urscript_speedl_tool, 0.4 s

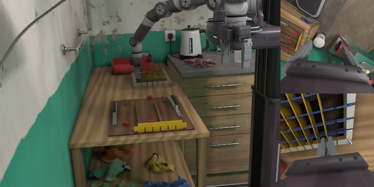R -46 520 2003, 0 100 0, 7 0 -100, 10. L 306 253 1095, 1 100 0, 41 0 -91, 94. Base. Camera 571, -2 30 95, 100 6 0

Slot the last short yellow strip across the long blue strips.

speedl(in_tool([0.013, 0.104, -0.087, 0.00, 0.00, 0.00]), a=5) # right
rq_move(228) # right
speedl(in_tool([0.000, 0.000, 0.000, 0.00, 0.00, 0.00]), a=5) # left
rq_move(0) # left
set_base([0.000, 0.000, 0.000])
